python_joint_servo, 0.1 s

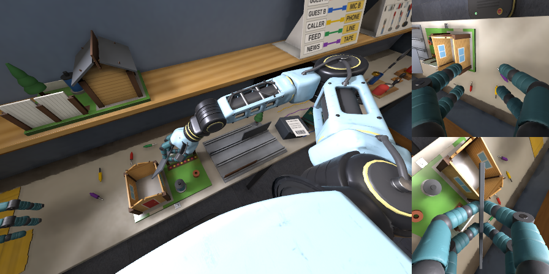R joints 97 53 -108 134 74 -40 35, 382 -21 984, 22 59 -78, 56 57 59, 0, tips 18 -6 130, 19 9 130, -19 8 131, -19 -6 131. L joints 102 102 -103 114 116 -84 -80, 345 365 1002, 0 -50 -87, 0 87 -50, 49, tips 19 33 131, 19 -33 131, -19 -33 131, -19 33 131. Torso joints 721. Base. Head -26 54. Camera 118 -31 1411, 52 -26 -81, -44 -90 0
right.servo_j([1.689, 0.931, -1.892, 2.333, 1.285, -0.691, 0.618])
right.gripper.move(0.000)
right.move_thumb(0.018, -0.006, 0.130)
right.move_index(0.019, 0.009, 0.130)
right.move_middle(-0.019, 0.008, 0.131)
right.move_ring(-0.019, -0.006, 0.131)
left.servo_j([1.788, 1.788, -1.806, 1.991, 2.031, -1.466, -1.393])
left.gripper.move(0.049)
left.move_thumb(0.019, 0.033, 0.131)
left.move_index(0.019, -0.033, 0.131)
left.move_middle(-0.019, -0.033, 0.131)
left.move_ring(-0.019, 0.033, 0.131)
torso.move(0.721)
base.move(0.000, 0.000, 0.000)
head.move(-0.456, 0.949)

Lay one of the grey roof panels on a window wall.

right.servo_j([1.620, 0.808, -1.865, 2.272, 1.211, -0.558, 0.549])
right.move_thumb(0.018, 0.015, 0.118)
right.move_index(0.019, -0.023, 0.109)
right.move_middle(-0.019, -0.026, 0.107)
right.move_ring(-0.019, 0.025, 0.108)
left.servo_j([1.787, 1.788, -1.807, 1.991, 2.032, -1.465, -1.394])
left.gripper.move(0.050)
left.move_thumb(0.018, 0.033, 0.131)
